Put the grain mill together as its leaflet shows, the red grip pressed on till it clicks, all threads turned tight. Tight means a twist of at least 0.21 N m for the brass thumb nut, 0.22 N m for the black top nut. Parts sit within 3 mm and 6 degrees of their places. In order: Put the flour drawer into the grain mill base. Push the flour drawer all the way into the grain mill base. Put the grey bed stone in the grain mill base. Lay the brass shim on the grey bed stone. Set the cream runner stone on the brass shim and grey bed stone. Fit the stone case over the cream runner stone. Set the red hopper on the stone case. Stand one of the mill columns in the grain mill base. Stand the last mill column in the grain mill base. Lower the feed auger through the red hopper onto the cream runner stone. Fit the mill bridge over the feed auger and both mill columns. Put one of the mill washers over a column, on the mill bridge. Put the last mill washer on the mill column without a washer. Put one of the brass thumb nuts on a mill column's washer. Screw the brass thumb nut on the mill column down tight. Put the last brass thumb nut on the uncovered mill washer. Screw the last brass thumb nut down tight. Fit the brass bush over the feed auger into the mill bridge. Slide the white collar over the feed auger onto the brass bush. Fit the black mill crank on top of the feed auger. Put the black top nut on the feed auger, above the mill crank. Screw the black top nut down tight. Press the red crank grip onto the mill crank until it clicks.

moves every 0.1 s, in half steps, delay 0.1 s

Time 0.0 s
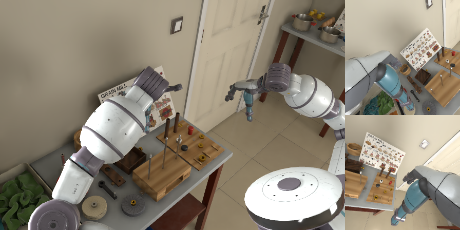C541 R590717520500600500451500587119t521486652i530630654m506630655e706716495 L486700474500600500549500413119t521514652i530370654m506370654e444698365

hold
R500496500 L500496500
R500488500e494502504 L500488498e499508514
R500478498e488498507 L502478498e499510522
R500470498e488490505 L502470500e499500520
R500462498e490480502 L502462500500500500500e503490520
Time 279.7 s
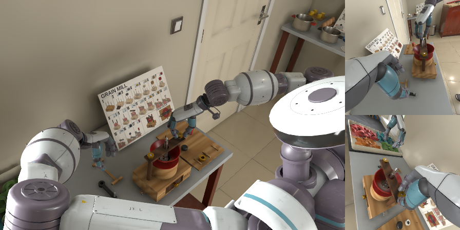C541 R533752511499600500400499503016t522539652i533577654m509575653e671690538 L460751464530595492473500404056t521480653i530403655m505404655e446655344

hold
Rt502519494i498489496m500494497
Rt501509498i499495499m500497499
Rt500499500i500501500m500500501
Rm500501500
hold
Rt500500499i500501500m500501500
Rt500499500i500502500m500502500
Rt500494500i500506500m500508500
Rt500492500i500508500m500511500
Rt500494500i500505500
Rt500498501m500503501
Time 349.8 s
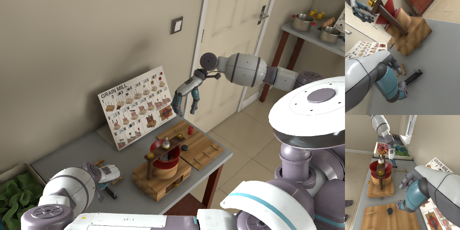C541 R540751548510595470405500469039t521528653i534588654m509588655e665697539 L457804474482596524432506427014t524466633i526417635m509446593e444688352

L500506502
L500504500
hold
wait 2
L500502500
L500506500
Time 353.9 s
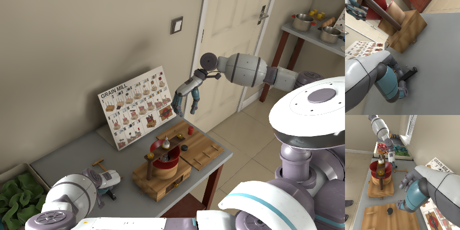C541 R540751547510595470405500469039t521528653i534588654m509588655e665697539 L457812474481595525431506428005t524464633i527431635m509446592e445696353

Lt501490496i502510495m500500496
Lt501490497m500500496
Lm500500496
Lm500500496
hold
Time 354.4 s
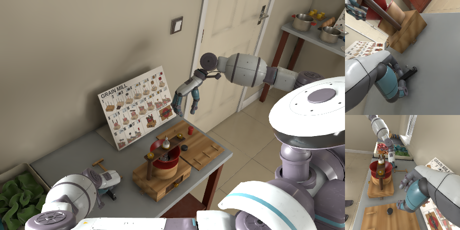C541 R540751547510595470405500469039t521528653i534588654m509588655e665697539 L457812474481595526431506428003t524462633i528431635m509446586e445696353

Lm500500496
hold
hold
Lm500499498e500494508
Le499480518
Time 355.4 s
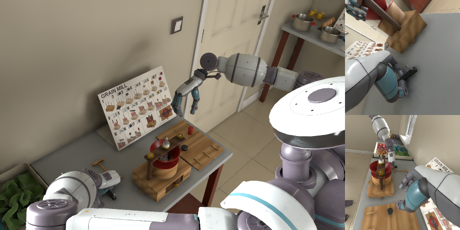C541 R540751548510595470405500469039t521528653i534588654m509588655e665697539 L457812474482595525431506428004t524462633i528431635m509445579e445689358

Le501474524
Le501478522
Le501478522
Le503480522
Le503480520
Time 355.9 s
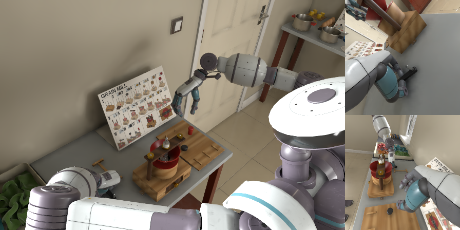C541 R540751547510595470405500469039t521528653i534588654m509588655e665697539 L457812474482595525431506428004t524462633i528431635m509445579e445683364

L498500500e503482518
L498488500
L500472500
L500450500t501491497i501510496m500499499
L502430500500498500500t501494498i501507497
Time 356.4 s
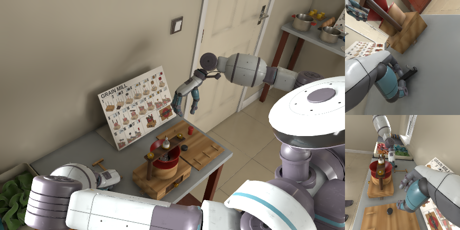C541 R540752548510595470405500469039t521528653i534588654m509588655e665697539 L457809474482595525430506428004t524462633i528431635m509445579e445677367

L510412504500492500500t501493497i501508496
L518404509500484500500t502492497i502508495
L533402514498474500500t502491496i502509494
L541410518500468500500t501490496i502510494
L537430516500472500500e517434511
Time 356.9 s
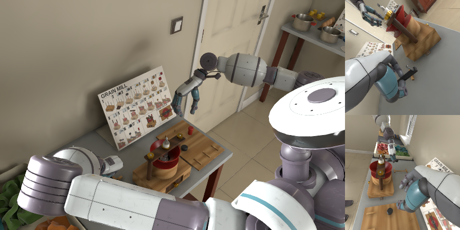C541 R540751547510595470405500469039t521528653i534588654m509588655e665696539 L460787476479595523439506421004t524462633i528431636m509444578e447656366

L526454509498480500500
L520462507498484500500
L518462507500484500500
L522460509500482500500
L535438514500474500500e508468500
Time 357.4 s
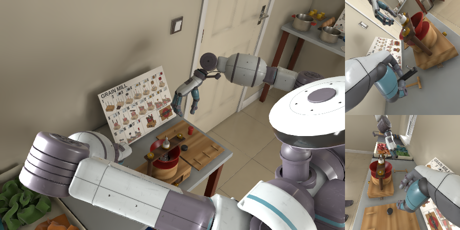C541 R540751547510595470405500469039t521528653i534588654m509588655e664696539 L467773479474595518456505411004t524462633i527431636m509444578e450643368

L543418522500466500500e506474492
L549416522500462500500e499494488
L549424522500462500500e491518488
L549442520500462500500e492530508
L547452522502462500500e504512534
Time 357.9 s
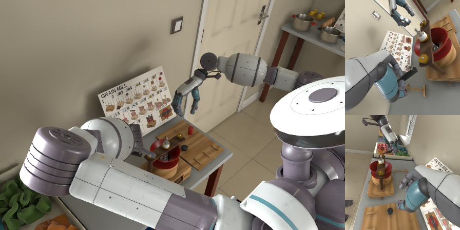C541 R540752547510595470405500469039t521528653i534588654m509588655e665696539 L478755484471595510484505401004t524462633i527431636m509444578e451640366

L547462526502460500500e513496555
L551466526500460502500e513506565
L551474524500462502500e518510573
L549480522500462500500e526496579
L545476524500462500500e536484584
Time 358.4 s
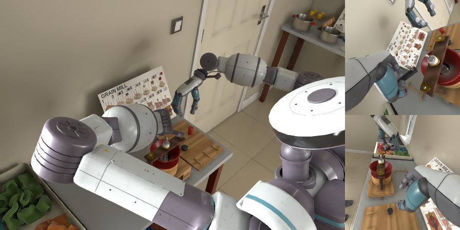C541 R540752547510595470405500469039t521528653i534588654m509588655e665697539 L490745489469595499520505402004t524462633i527431636m509444578e452643379

L547484524500462500500e538488586
L549488524500460502500e542492590
L549492524498460502500e546498592
L549490526500462502500e548498586
L547496524500462500500e548502580
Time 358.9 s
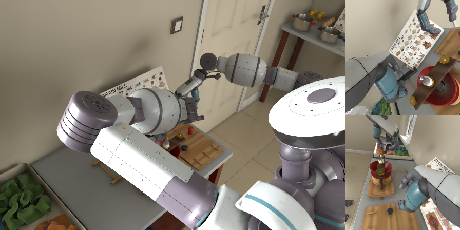C541 R540751548510595470405500469039t521528653i534588654m509588655e665697539 L502740495472595488553506416004t524462633i527431636m509444578e462640401

L545494522500462500500e550502576
L545500520498462500500
L543500520498464502500
L539502520500468502500
L531512515500474500500
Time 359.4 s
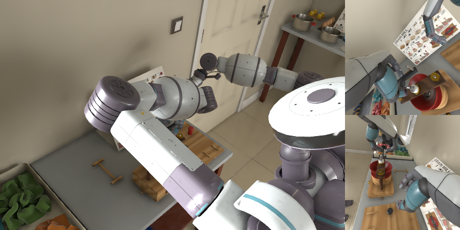C541 R540751548510595470405500469039t521528653i534588654m509588655e665697539 L514740500477595479579505439004t524462633i527431636m509444578e474642420

L522520509500482500500
L510518506500488500500
L506514504
hold
hold
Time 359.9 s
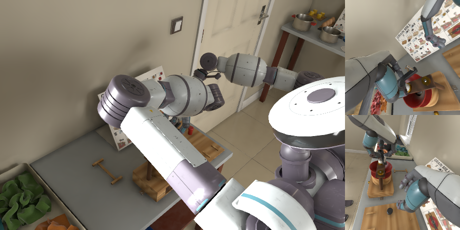C541 R540751548510595470405500469039t521528653i534588654m509588655e665697539 L520743503481595476587505452004t524462633i527431636m509444578e479647429

hold
L498500500504496502500
L496500500506494504500e506494504
L498500500508494504500
L500500502506494504500
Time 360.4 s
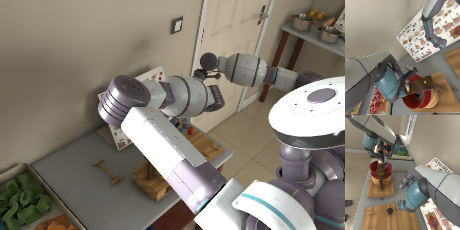C541 R540751547510595470405500469039t521528653i534588654m509588655e665697539 L519744503480595477588508454004t524462633i527431636m509444578e480647429

L500502500504496502500
hold
hold
hold
hold
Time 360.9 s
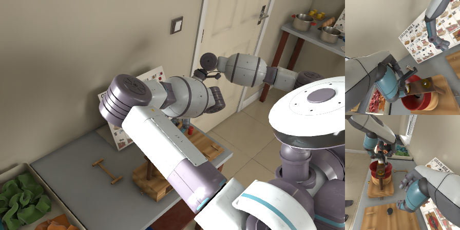C541 R540751547510595470405500469039t521528653i534588654m509588655e665697539 L519744503479596480589511457004t524462633i527431636m509444578e480647429

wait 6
L500506500
L500514500
L500518500
L500514500
L500508500
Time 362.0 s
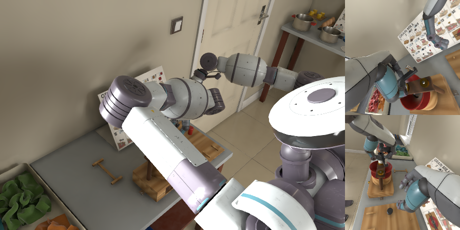C541 R540751548510595470405500469039t521528653i534588654m509588655e665697539 L519746503479596480589511457004t524462633i527431636m509444578e480649430

hold
L500500500
hold
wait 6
L500502500
L500506500
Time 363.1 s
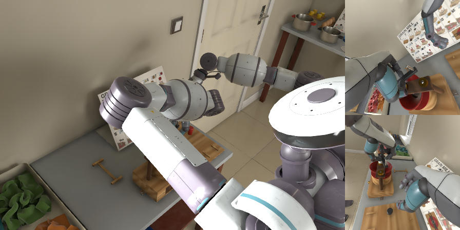C541 R540751548510595470405500469039t521528653i534588654m509588655e665697539 L519748503479596480589511456004t524462633i527431636m509444578e480650430

L500508500
L500508500
L500508500
L500508500
L500508500
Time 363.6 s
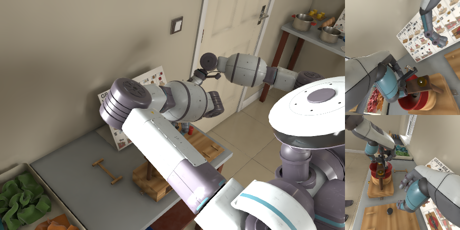C541 R540751548510595470405500469039t521528653i534588654m509588655e665697539 L519750503479596480589511457004t524462633i527431636m509444578e480651431

L500510500
L500510500
L500510500
Le504500504
hold
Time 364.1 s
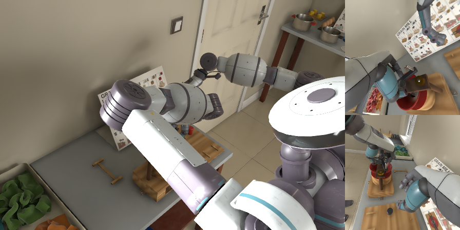C541 R540751548510595470405500469039t521528653i534588654m509588655e665697539 L519752503479596480589511457004t524462633i527431636m509444578e480653431

hold
hold
L502500498500508500500
L504500498500516500500
L506500496500522500500
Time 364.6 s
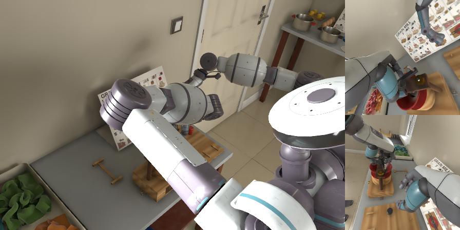C541 R540751548510595470405500469039t521528653i534588654m509588655e665697539 L519752503478596481588511453004t524462633i527431636m509444578e480652431

L508500496502522500500
L506500496502522500500e493486488
L506500496500520500500
L504500498500514500500
hold
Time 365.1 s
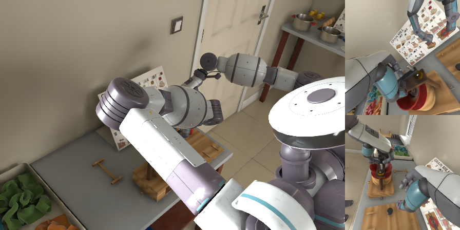C541 R540751547510595470405500469039t521528653i534588654m509588655e665697539 L521752502474596486577511438004t524462633i527431636m509444578e478649428

hold
hold
hold
hold
hold
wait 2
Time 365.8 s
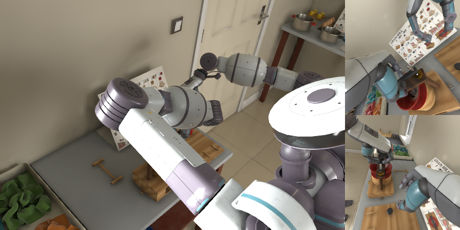C541 R540751547510595470405500469039t521528653i534588654m509588655e665697539 L521752502474596486577511437004t524462633i527431636m509444578e478649428

R504530496506506502500t501499500i500502500m500502500 Lt502492497i502509495
R508564490512514503500t501496500i500504500m500504500 Lt501497499i501504498
R511592483518520505500 Lt500501500i500499500
R513604481522522505500e545510484 L500500500
R513612479522524505500e539510484 Lt500501500i500499500
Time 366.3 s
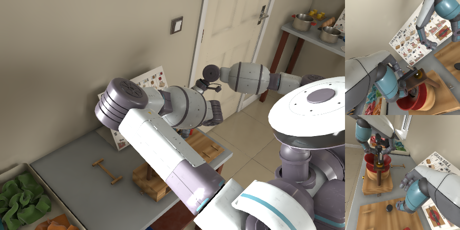C541 R541766546505598479402500479046t522525653i534591654m509591655e670699537 L521752502474596486577511437006t524463633i527430636m509444578e478649428

R513614479522524503500e531514484 L498496500t500501500
R511610481522524503500e523520487 L498470498t500503500i500498500
R509602482522520503500e514522489 L492444494500504498500t500506500i499492499m500501504
R507574484516514501500 L473436483504516494500t500506500i498488499m500501507
R504540490510510502500 L453444472507528488500t500503500m500500507
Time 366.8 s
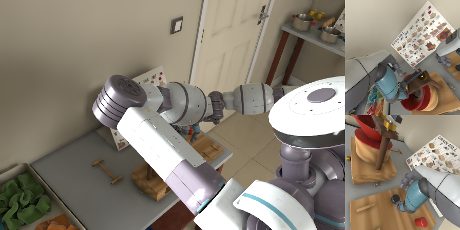C541 R544794542501600497400500499047t522524653i534591654m509592655e677703534 L520745502475596487575511435014t524468633i527424635m509445580e477645425

R500518494 L440470465509532484500t500499500m500500508e418486378
R498506496 L436488463509534484500t500497500i500499500m500500507e420498370
L438504465507536484500t500497500m500501506e426512367
L440510467505536484500
L440516467505536482500
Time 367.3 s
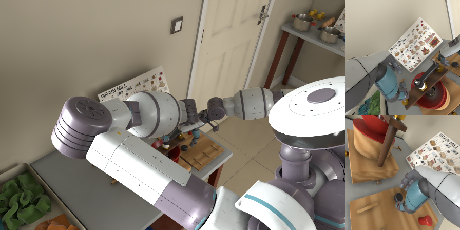C541 R544797541500600500400500503047t522524653i534591654m509592655e677705533 L505739493486599500553508416016t524468633i526417635m509446592e459641395

L438520465505536482500t500499500e450536368
L434518465503534482500e462524376
L434518465501534480500e477514393
L436518467501536480500e485504405
L440518469501536480500e494492426
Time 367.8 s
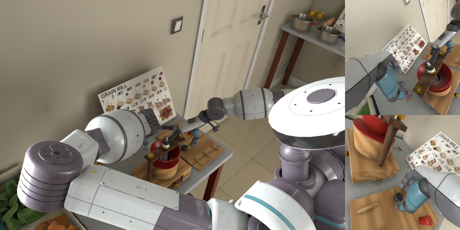C541 R544797541500600499400500503047t522524653i534591654m509592655e677705533 L491744484503600505525504403014t524466633i526417635m509446593e448648363

L445514475499530482500e500484450
L451514478499524486500e500490468
L455512482499522488500e494516468
L455514480497524486500e484564459
L453516478495526486500e482590459
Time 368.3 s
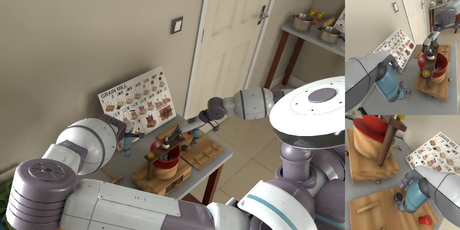C541 R544797541500600499400500503047t522524653i534591654m509592655e677705533 L478748478517599502501502400014t524466633i526417635m509446593e447647350

L451512476495528486500e486588465
L449510476495530484500e491586476
L455524474493528484500
L465512484495520488500
L480502493498512494500
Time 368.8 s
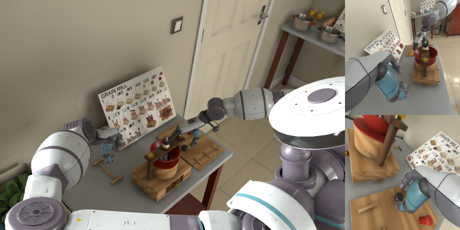C541 R544797541500600500400500503047t522524653i534591654m509592655e677705533 L466751471528596493476500403014t524466633i526417635m509446593e444669342

hold
L500502498
hold
R500500500
R500506500
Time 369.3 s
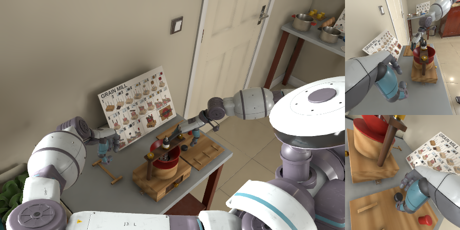C541 R544797541500600499400500503047t522524653i534591654m509592655e677705533 L465751470530595491473500404014t524466633i526417635m509446593e444672342

R500518500502500500500
R502530500
R502530500
R500522500
hold
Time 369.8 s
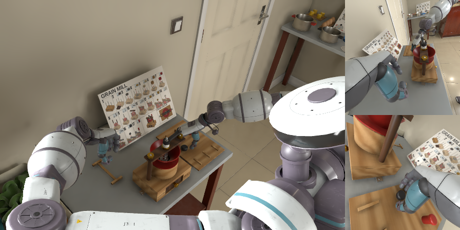C541 R544803541500600500400500503047t522524653i534591654m509592655e677707533 L465751470530595491473500404014t524466633i526417635m509446593e444672342

R500504500
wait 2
Rt500504500i500498500m500497500
Rt500507500i500494500m500493500
Rt500510500i500491500m500491500
Rt500510500i500490500m500495500
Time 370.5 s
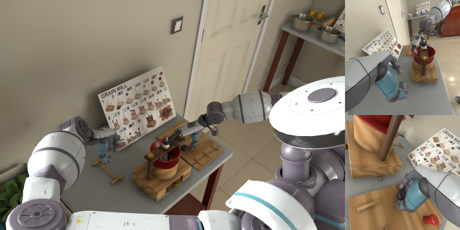C541 R544804541500600500400500503037t522529653i534587654m509587655e676708533 L465751470530595491473500404014t524466633i526417635m509446593e444672342

Rt500503500i500496500m500495500
Rt500501500m500498500
Rt501516495i499492498m500492497
Rt503528491i498487496m499488495
Rm499488495
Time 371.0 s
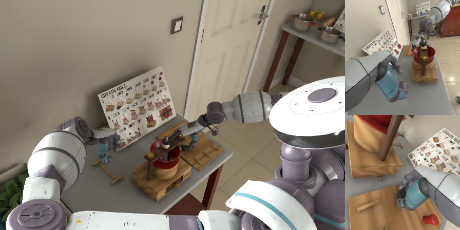C541 R544804541500600500400500503025t522536653i534581654m509581654e676708533 L465751470530595491473500404014t524466633i526417635m509446593e444672342

Rt502526492i498485496m499487495
R500494500m500487495
R500482500t502525492i498486496
R498466498t502523492i498487496m500488496
R496450492t501521493i498488496m500489496
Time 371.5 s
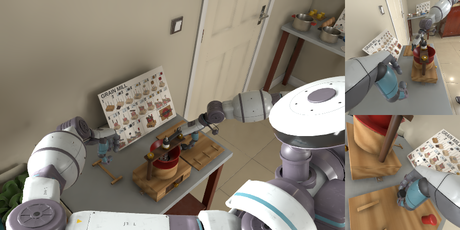C541 R544801541500600500400500503023t522537653i534581655m509580654e677707533 L465751470530595491473500404014t524466633i526417635m509446593e444672342

R491434486t501520494i498489497m500490497
R487420479t501519494i498490497e504470506
R483408473m499491496
R478400469m499490496
R478400467
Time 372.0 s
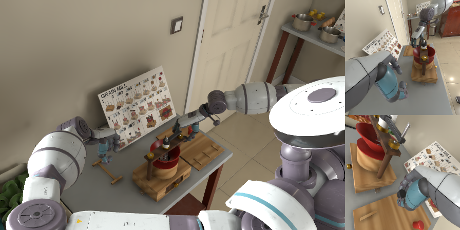C541 R542781536500600501400500503024t522536653i534581654m509580654e679701534 L465751470530595491473500404014t524466633i526417635m509446593e444672342

R478398467t502523493i498488497m500489496
R478396467t502521494i499489497m500490497e488472511
R478396465e484472511
R476398465t501519494m500491496e481476511
R476396465t501518495i498490497e477472513
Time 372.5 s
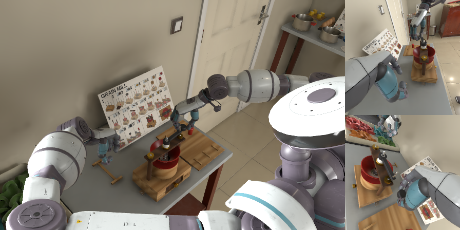C541 R536754527500600501400500503024t522536653i534581655m509580655e677694536 L465751470530595491473500404014t524466633i526417635m509446593e444672342

R476402463t501520494i498489497
R472408455t501517495i498491497m499492497
R463426444t501521494i498489497m499490497
R452464424t501519495i498490497m500491497
R446494415t501521494i498489497m500490496e423508518
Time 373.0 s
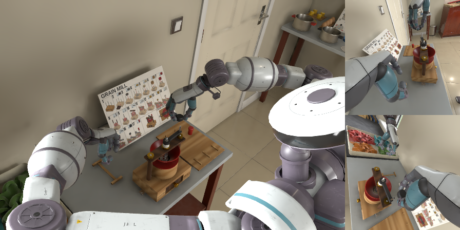C541 R529732514500600501400500503024t522536653i534581654m509580654e668689539 L465751470530595491473500404014t524466633i526417635m509446593e444672342

R446508417t501520494e423512514
R455514430t502523493i498488497m499489496e432514509
R469526447t502525492i498487496m499488496
R482530467
R491522484t501522493i499488496m500490496
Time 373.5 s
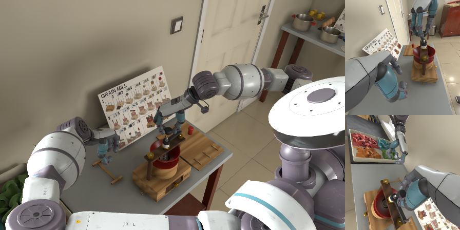C541 R518735496501600501400501503023t522536653i533581654m508580654e650693542 L465752470530595491473500404014t524466633i526417635m509446593e444672342

R498514494t501517495i499491497m500493497
R500508500
Rm500492497
Rt501519495i499490498
Rt501519494i499489497m500491496
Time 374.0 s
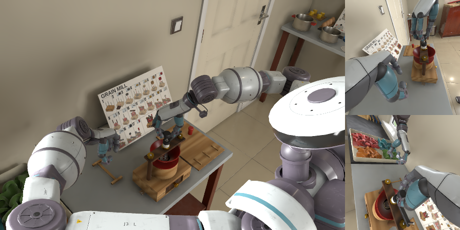C541 R517738495500600501400500502024t522536653i534581654m508580654e648695542 L465751470530595491473500404014t524466633i526417635m509446593e444672342

hold
R502504500t501518495i498490497m500491497
R504506500
R504508500
R502506500
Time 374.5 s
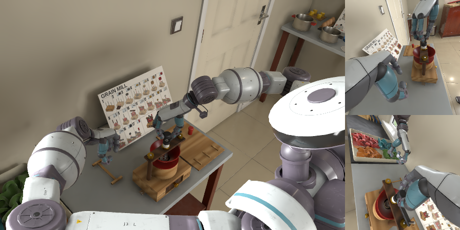C541 R518739495500600501400500502024t522536653i534580654m509580654e648695542 L465751470530595491473500404014t524466633i526417635m509446593e444672342

R500508500
R500508500
R500510500
R500510500
R500510500
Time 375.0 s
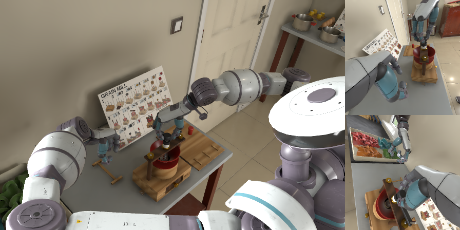C541 R518741495500600501400500502024t522536653i534581654m509580654e649696542 L465751470530595491473500404014t524466633i526417635m509446593e444672342

R502510500
R502510500
R500500500t501520494i498489497m500491496
Rt501522494m500490496
hold
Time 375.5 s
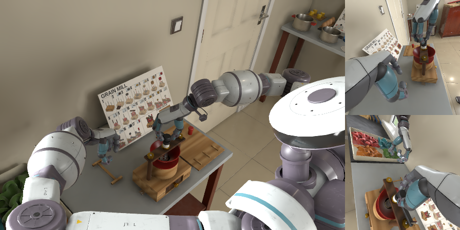C541 R518742495500600501400500503024t522536653i534580654m509580654e649697542 L465751470530595491473500404014t524466633i526417635m509446593e444672342

Rt501522493
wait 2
Rt501517495i499491497m499492497
R502500500t500507498i499496499m500497499
Rt500499500i500501500m501500500
Rm501500500
Rt500499500m500501500
Ri500501500
Rt500498500i500502500m500502500
Rt500493500i500506500m500506500
Rt500492500i499509500m500509499
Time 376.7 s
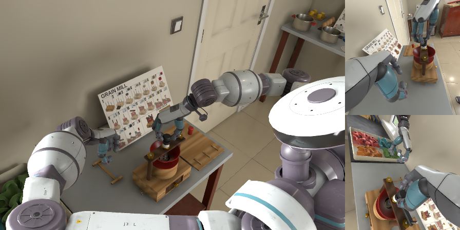C541 R518742495500600501400500503030t522533653i534584655m509584655e649697542 L465751470530595491473500404014t524466633i526417635m509446593e444672342

Ri500506500m500506500
Ri500501500
Ri500499500
Rm500499500
R494504502500500502500
R488506501500500506500
